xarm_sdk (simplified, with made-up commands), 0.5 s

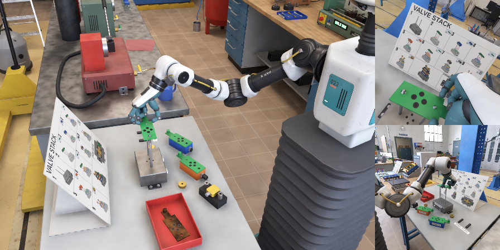R 543 -402 1021, 4 26 -96, 98 -22 -2, 25, tips 17 19 107, 16 74 108, 6 45 63, -10 43 56, -22 42 51. Base. Camera 906 539 1725, -41 -71 -58, -88 48 2
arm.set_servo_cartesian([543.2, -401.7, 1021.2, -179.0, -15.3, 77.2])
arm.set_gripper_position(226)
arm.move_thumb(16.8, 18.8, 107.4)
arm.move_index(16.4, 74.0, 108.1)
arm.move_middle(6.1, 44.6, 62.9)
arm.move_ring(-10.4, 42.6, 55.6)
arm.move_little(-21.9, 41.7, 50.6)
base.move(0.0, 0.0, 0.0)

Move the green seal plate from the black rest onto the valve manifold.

arm.set_servo_cartesian([543.1, -402.0, 999.3, -179.1, -15.3, 77.2])
arm.set_gripper_position(93)
arm.move_thumb(17.5, 32.3, 103.2)
arm.move_index(18.5, 61.0, 103.1)
arm.move_middle(6.1, 44.1, 63.5)
arm.move_ring(-10.6, 42.8, 55.3)
arm.move_little(-21.2, 41.2, 51.4)
base.move(-0.1, -0.2, 0.0)
